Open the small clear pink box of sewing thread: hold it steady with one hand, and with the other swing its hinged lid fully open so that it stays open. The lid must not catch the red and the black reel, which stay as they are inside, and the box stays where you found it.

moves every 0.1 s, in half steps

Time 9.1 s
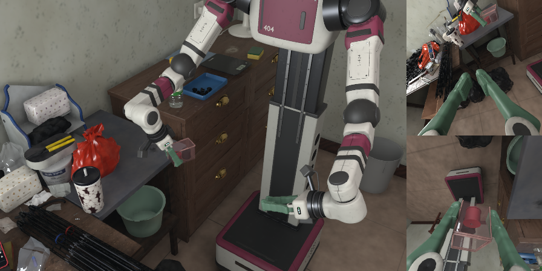C536 R475710509534592520450499587049e483643549 L537688436423543548562530573006e600637462

R542478415498516499500 L455504538482528506500
R544476417500518500500 L455504538481528507500
R547474419500518500500 L455504541481528507500
R547472422499518502500 L455502541481528505500
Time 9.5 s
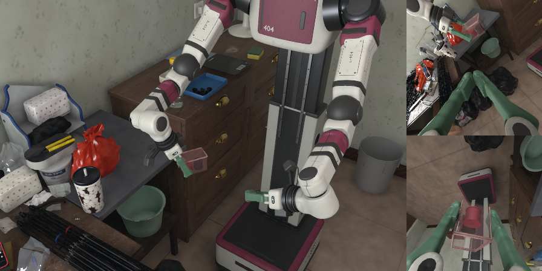C536 R485705490536592516462499592049e486636535 L527689444432546557573543553000e589635464

R547472425497516500500 L457502539481528505500
R548472430498516499500 L459502539481526505500
R543474439500516500500 L461502538482526506500
R537476453500512500500 L465500533484524507500
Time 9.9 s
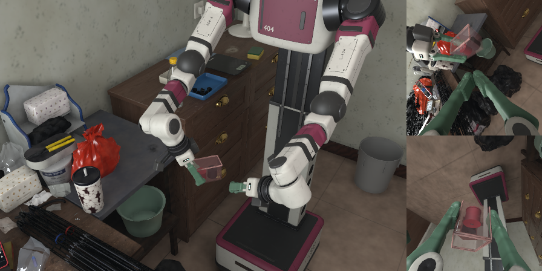C536 R495699475537592511474500597049e490628524 L518689453443552563580552529000e578633466

R527482465498510499500 L473500527486518504500
R519488477498508499500 L482500519490512502500
R510492488 L491500511
R504496495 L497500503
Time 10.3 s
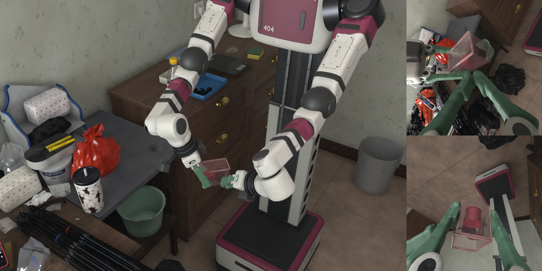C536 R500696469538592508479500598049e492624519 L513689458448556565581556517000e574632468

hold
hold
L497500510
L493498520
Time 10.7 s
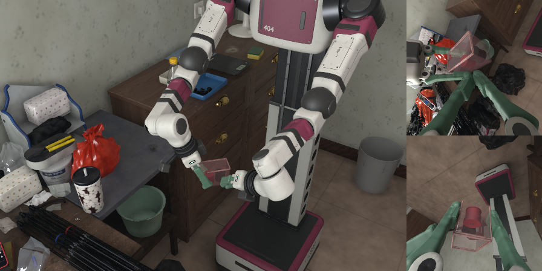C536 R500696469539592508479500598049e492624519 L513689458448556565581556518000e574633469

L492498525500502500500
L495500525
L497498516500500500500
L498494512
